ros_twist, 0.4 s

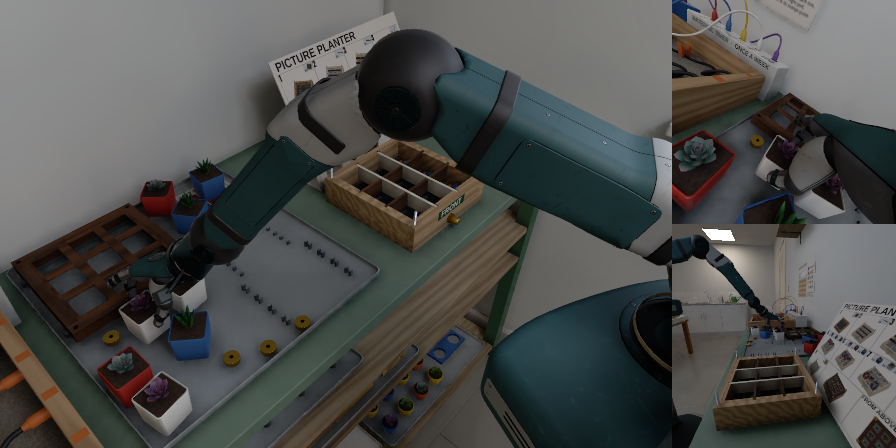R 501 549 64, -7 24 -97, 84 54 8, 78, tips 15 29 124, 26 135 107, 4 110 125. Base. Camera -133 456 730, 72 -26 -65, -34 -94 -1

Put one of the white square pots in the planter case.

twist: {linear: {x: -0.003, y: -0.001, z: -0.011}, angular: {x: 0.00, y: 0.00, z: 0.00}}
gripper: {position: 0.079}
thumb: {thumb_x: 0.000, thumb_y: -0.005, thumb_z: 0.000}
index: {index_x: 0.000, index_y: 0.009, index_z: -0.009}
middle: {middle_x: 0.000, middle_y: -0.007, middle_z: 0.001}
cmd_vel: {linear: {x: 0.000, y: 0.000}, angular: {z: 0.000}}
